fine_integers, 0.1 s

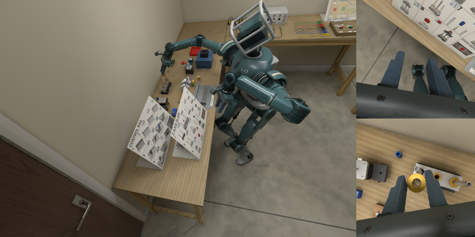R 536 -446 1047, 50 -4 -87, -8 -100 0, 29. L 381 217 1160, 30 -6 -95, -19 -98 0, 35. Base. Camera 717 807 1912, -11 -64 -76, -92 35 -16
53619,-44559,104735,30113,-1226,8100,2877,38109,21688,115970,30578,-2911,4828,3502,0,0,0

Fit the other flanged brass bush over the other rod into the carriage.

55223,-44718,104435,30110,-1233,8097,0,38093,21670,115969,30577,-2911,4830,3502,-6,8,2
